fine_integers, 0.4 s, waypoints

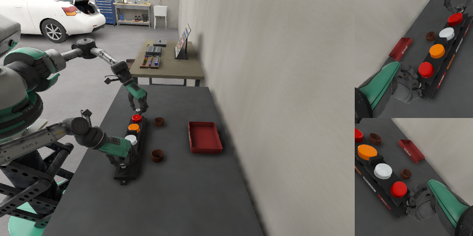R 528 -173 84, 0 -1 -100, 95 30 0, 30, tips 15 24 124, 24 69 125, 6 69 125, -10 41 64, -21 39 58. L 529 172 84, -1 0 -100, -87 49 1, 32, tips 16 -24 124, 24 -70 125, 6 -70 125, -10 -41 63, -22 -40 57. Base. Camera 690 -605 596, 5 81 -58, 100 -2 5
52850,-17276,8387,18502,25305,-109,2983,1497,2440,12407,2412,6914,12505,649,6932,12516,-1013,4091,6434,-2140,3942,5797,52865,17153,8353,15795,-27094,-68,3170,1570,-2358,12436,2385,-7013,12527,631,-7041,12517,-1024,-4092,6346,-2189,-4043,5697,0,0,0

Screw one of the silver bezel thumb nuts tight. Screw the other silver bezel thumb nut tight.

52948,-17282,8392,13521,28247,91,1712,1498,2975,12408,2413,6218,12508,631,6108,12524,-1020,4042,6624,-2104,3946,5997,53010,17070,8308,25144,-18798,-162,3034,1467,-2550,12437,2398,-6820,12527,635,-6829,12514,-1023,-4073,6572,-2133,-3955,5947,9,72,-2
